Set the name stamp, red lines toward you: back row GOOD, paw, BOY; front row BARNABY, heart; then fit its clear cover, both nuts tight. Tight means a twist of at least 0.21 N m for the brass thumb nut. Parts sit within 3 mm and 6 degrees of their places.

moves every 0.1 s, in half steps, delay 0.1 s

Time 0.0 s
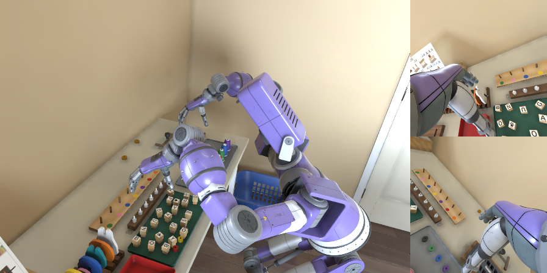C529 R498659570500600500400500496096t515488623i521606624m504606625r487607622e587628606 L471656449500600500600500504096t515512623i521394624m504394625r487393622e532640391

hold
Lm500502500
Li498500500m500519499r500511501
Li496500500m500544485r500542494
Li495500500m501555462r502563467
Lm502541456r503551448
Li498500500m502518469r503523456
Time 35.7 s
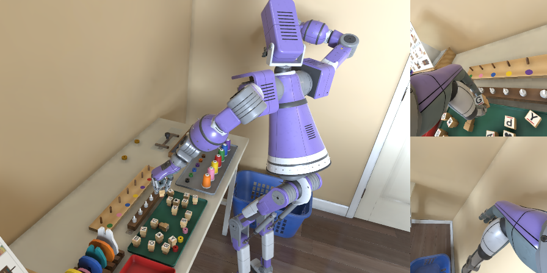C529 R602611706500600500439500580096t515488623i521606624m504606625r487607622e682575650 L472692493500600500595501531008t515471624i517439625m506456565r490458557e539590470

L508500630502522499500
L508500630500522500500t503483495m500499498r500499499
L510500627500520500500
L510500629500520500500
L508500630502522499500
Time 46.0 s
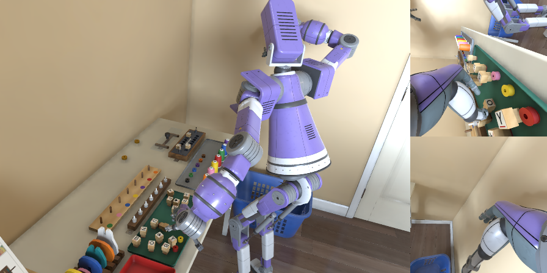C529 R602611706500600500439500580096t515488623i521606624m504606625r487607622e682576650 L485710463435571529459500409020t515478624i515428626m507456574r490459566e542630469

L500500500
hold
L500502500
L492508502
L485514507
L482518509e489528509
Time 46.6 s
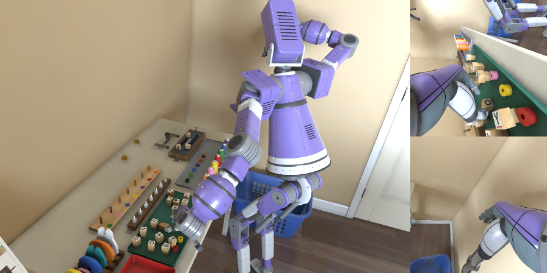C529 R602611706500600500439500580096t515488623i521606624m504606625r487607622e682576650 L485712463435571528460500409020t515478624i515428626m507456574r490459566e541631470

L484518508
L485516507
L489510504
L495506503
hold
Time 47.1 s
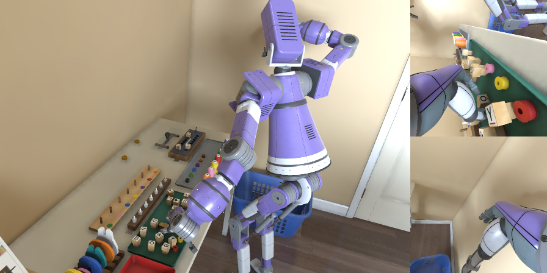C529 R602611706500600500439500580096t515488623i521606624m504606625r487607622e682576650 L481715465435571528460500409020t515478624i515428626m507456574r490459566e538636472

hold
hold
Lt500495500i500506500e505508501
hold
Li500506500
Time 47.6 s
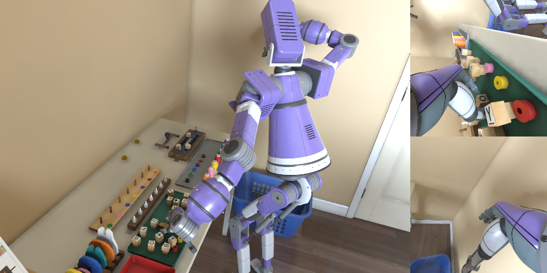C529 R602611706500600500439500580096t515488623i521606624m504606625r487607622e682576650 L481716465435571528460500409017t515476624i515431626m507456574r490459566e539637472

Lt500496500i501506500
L500500500t500496500i501506500
Lt500496500i501507500
Lt500498500i500504499
Lt501492498i501510497m500500498r500500498
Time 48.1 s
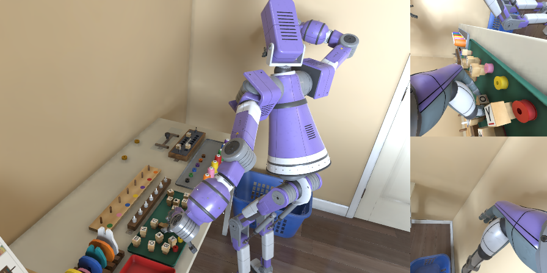C529 R602611706500600500439500580096t515488623i521606624m504606625r487607622e682575650 L481716465435571528460500409009t515472625i516438627m507456574r490459566e539637472

Lt501485495i502515494m500500497r500500497
Lt502482494i503517493m500500497
Lt502481494i503518493m500500497r500500497
Li503517494m500500497r500500497
Lt501482495m500500497
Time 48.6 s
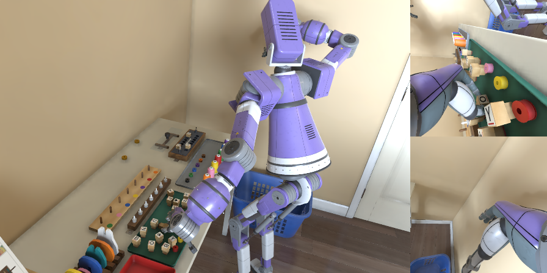C529 R602611706500600500439500580096t515488623i521606624m504606625r487607622e682575650 L481716465435571528460500409008t515471624i516440625m507456571r490459562e539637472

Lm500500497r500499497
hold
Li502518494m500500497r500499497
hold
Lt502482495m500500497r500499498
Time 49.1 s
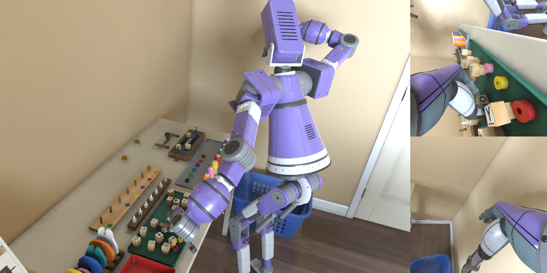C529 R602611706500600500439500580096t515488623i521606624m504606625r487607622e682575650 L481716465435571528460500409008t515471624i516439626m507456566r490458558e539637472

hold
L503496498
L510488494m500499498r500499499
L512480493499500498500
L507476496496502493500
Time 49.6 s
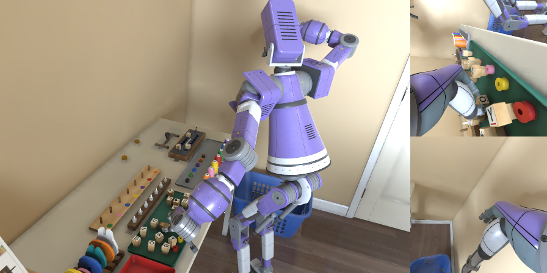C529 R602611706500600500439500580096t515488623i521606624m504606625r487607622e682575650 L482714464435571528460500409008t515471624i515439626m507455563r490457556e540636472

L500474500489504486500
L496474500477508474500
L496476500468514463500
L494482501462518453500
L492486502456520447500
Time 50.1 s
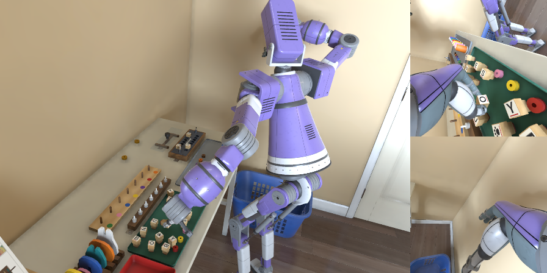C529 R602611706500600500439500580096t515488623i521606624m504606625r487607622e682575650 L483709464455587518452493413008t515471624i515439626m507455563r490456556e538622468

L493490504453520444500e400440532
L493494504453520444500e395464547
L491498505452520443500e385488562
L492502502453518444500
L495506503456518447500
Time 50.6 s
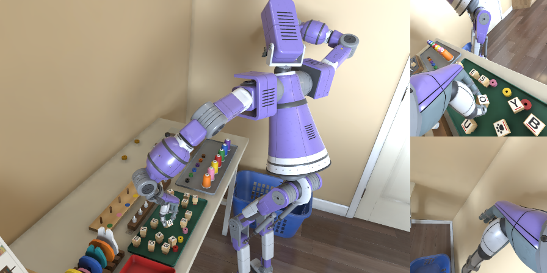C529 R602611706500600500439500580096t515488623i521606624m504606625r487607622e682575650 L483707463504598482432489427008t515471624i515439626m507455563r490456556e512609478

L494506501459518450500
L492510502462516455500
L495516503464514459500
L499520505472512465500
L501516502481510476500e497576541
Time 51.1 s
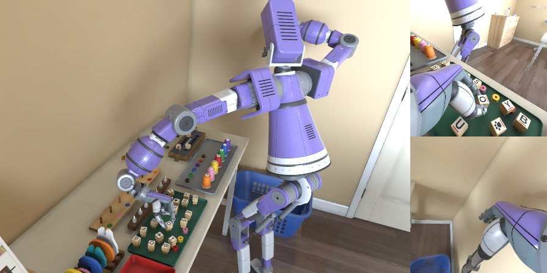C529 R602611706500600500439500580096t515488623i521606624m504606625r487607622e682575650 L483709462536577448420497440008t515471624i515439626m507455563r490456556e487623504

L503512501e504546514
L502508499496502498500e504522502
L500506500e502510499
Le501504497
L500500500500500500500
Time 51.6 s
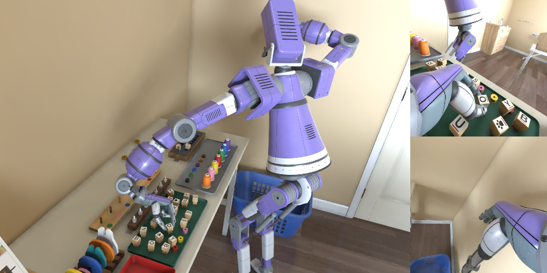C529 R602611706500600500439500580096t515488623i521606624m504606625r487607622e682575650 L483712462540571442418500443008t515471624i515439626m507455563r490456556e487634509

hold
hold
L500502500
L500506500
L500508500
L500506500
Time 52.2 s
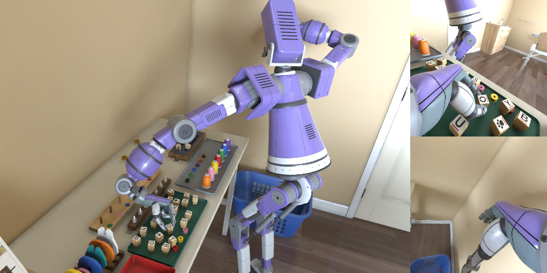C529 R602611706500600500439500580096t515488623i521606624m504606625r487607622e682575650 L483712462540571442418500443008t515471624i515439626m507455563r490456556e488635509

L499504498
L498504501
L500500500
hold
hold
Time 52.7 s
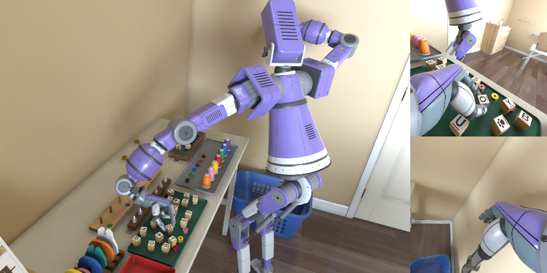C529 R602611706500600500439500580096t515488623i521606624m504606625r487607622e682575650 L483713462540571442418500443008t515470624i515439626m507455563r490456556e488637509

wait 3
Lt502483495i503517494
Lt501492498i501508498
Lt500501500i500499500
hold
Lt500501500i500499500
Lt500502500i500498500
Lt500503500i499497500
Lt500508499i500490499m500500502r500502504
Lt500509500i500489500m500501507r500501505
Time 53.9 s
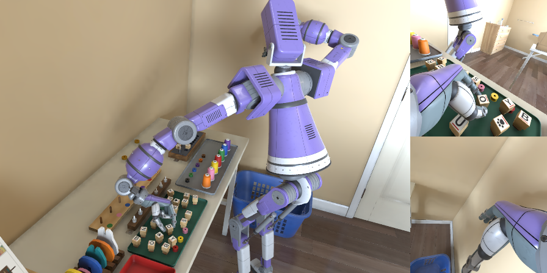C529 R602611706500600500439500580096t515488623i521606624m504606625r487607622e682575650 L483713462540571442418500443014t515475625i515435626m507455563r490457556e488637509

Lt500506500i500491500m500501506r500501505
Li500496500m499500506r500501505
Lm499500505r500501505
Lm500501505r500501504
Lr500501502
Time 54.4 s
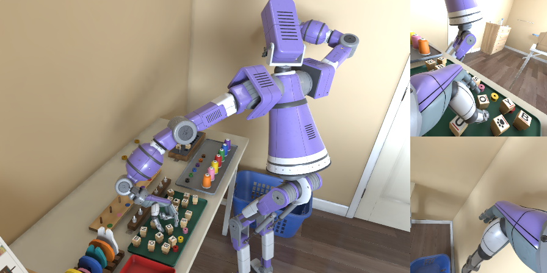C529 R602611706500600500439500580096t515488623i521606624m504606625r487607622e682575650 L483713462540571442418500443026t515482624i515425626m506456572r490459564e488637509

hold
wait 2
L497492502
L496480505
L495470508
L496468509e497452476
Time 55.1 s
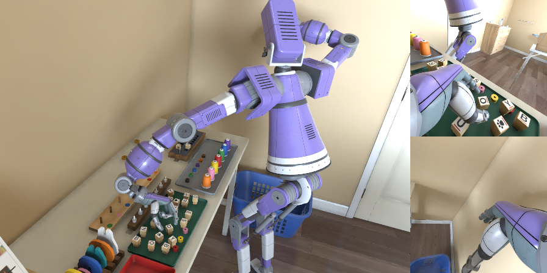C529 R602611706500600500439500580096t515488623i521606624m504606625r487607622e682575650 L482710463540571442418500443026t515482624i515424626m507457574r490460566e487634509

L499474505504506500500e501456471
L500486500511518498500e503462475
L505494497523540496500
L508490493535562493500
L508490493543574490500
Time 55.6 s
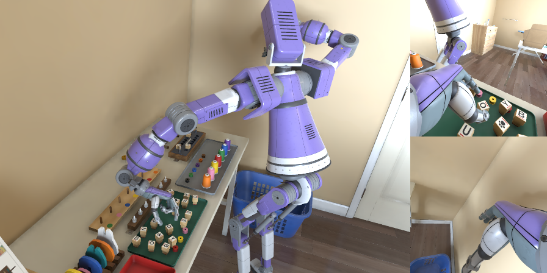C529 R602611706500600500439500580096t515488623i521606624m504606625r487607622e682575650 L482706463530577443408507461026t515482624i515425626m507457574r490460566e488621502

L508494490546578491500
L507496489546580491500
L508496486546580491500
L507498489543578490500
L506498487544578492500e547452462
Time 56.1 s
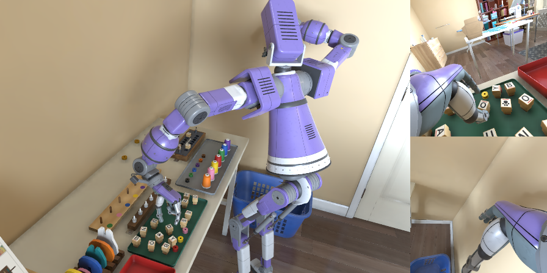C529 R602611706500600500439500580096t515488623i521606624m504606625r487607622e682575650 L483705461504595468408515536026t515482624i515425626m507457574r490460566e497605489

L504500488540570492500e544458469
L503504489534560494500e538470475
L503506493525544495500
L502504496517528497500
L501500497509514499500
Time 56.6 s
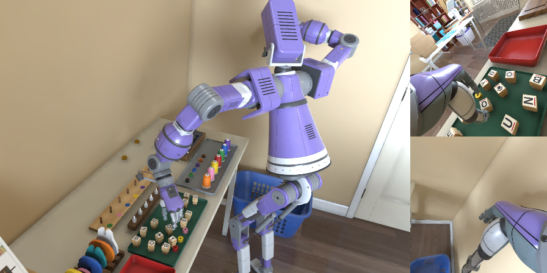C529 R602611706500600500439500580096t515488623i521606624m504606625r487607622e682575650 L484706460500600498441502580026t515482624i515425626m507457574r490460566e507595482

hold
hold
L500502500t500499500i500501500
L500514500t500495500i500506500
L500528500
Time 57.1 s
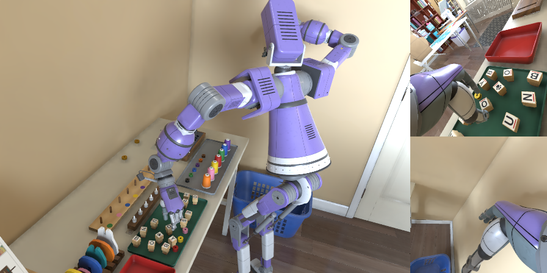C529 R602611706500600500439500580096t515488623i521606624m504606625r487607622e682575650 L484706460499600500444500583025t515481624i515425626m507457574r490460566e509594482

L500530500t500495500i500506500
L499524498t500496500i500506500
L500514500t500496500i500506500
Lt500496500i500506500
Lt500495500i500506500
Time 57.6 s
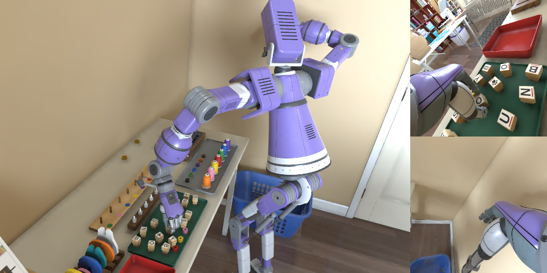C529 R602611706500600500439500580096t515488623i521606624m504606625r487607622e682575650 L484712460499600500443500582013t515474624i515435626m507457574r490460566e505598484

Lt500495500i501506500
Lt500499500i500503500
Lt500494498i501508497m500500499
Lt501487496i502514495m500500497r500500497
Lt502482494i503517493
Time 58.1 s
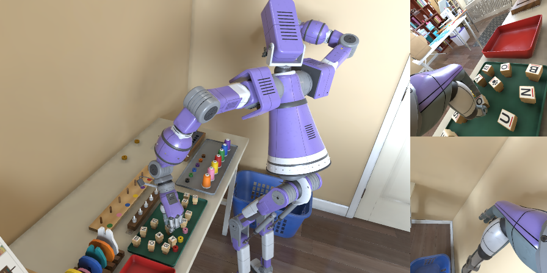C529 R602611706500600500439500580096t515488623i521606624m504606625r487607622e682575650 L484712460500600500443500582009t515472625i515439626m507457574r490460566e505598484

Li503516494m500500497r500500497
Lt502482495i503517494m500500497r500500497
L500496500m500500497
L500472500m500500497r500500497
L499444503
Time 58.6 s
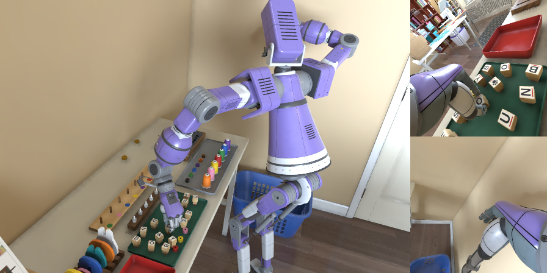C529 R602611706500600500439500580096t515488623i521606624m504606625r487607622e682575650 L484711460500600500443500582008t515471624i516439626m507457569r490460561e505598484

L501414521500498500500m500500497r500499497e548448478
L501402544500494500500e550444482
L499430580500490500500m500500497r500499498e525468495
L500470612501486497500e491498508
L498498629501484497500m500499498r500499499e469522514
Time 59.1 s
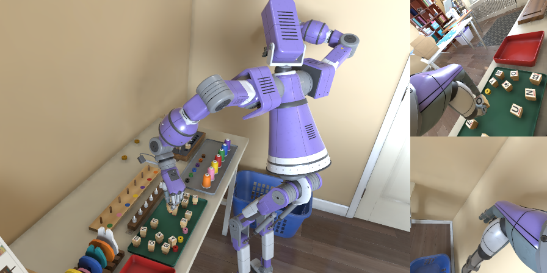C529 R602611706500600500439500580096t515488623i521606624m504606625r487607622e682575650 L484692472499600500439500580008t515471624i516439626m507456565r490459557e514587480

L498502629502484499500
L498502629502484499500
L500502628500484500500
L499502631500484500500
L499502627502484499500
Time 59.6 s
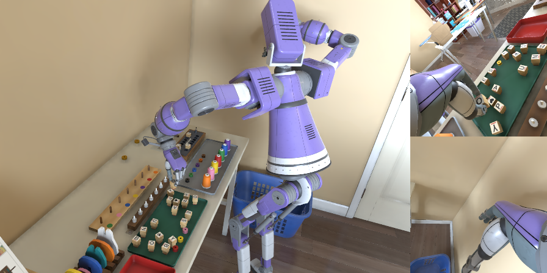C529 R602611706500600500439500580096t515488623i521606624m504606625r487607622e682575650 L483692505500600499429500570008t515471624i516439626m507455563r490458556e504594485

L500500628502484499500
L501500626500484500500
L499500627501484502500
L499502627503484501500
L500502628502482499500
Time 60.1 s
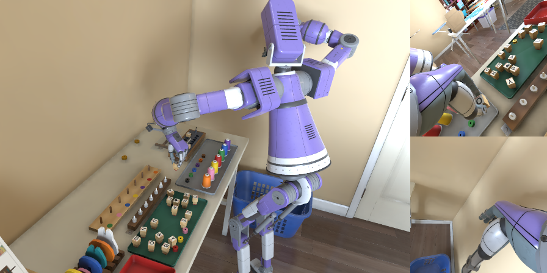C529 R602611706500600500439500580096t515488623i521606624m504606625r487607622e682575650 L483692539500600500419500559008t515471624i516439626m507455563r490458556e491608497

L499500627500484500500
L499500627500484500500e462544588
L499500627502484499500e468540594
L498498625501484502500e475536594
L500502628501484502500
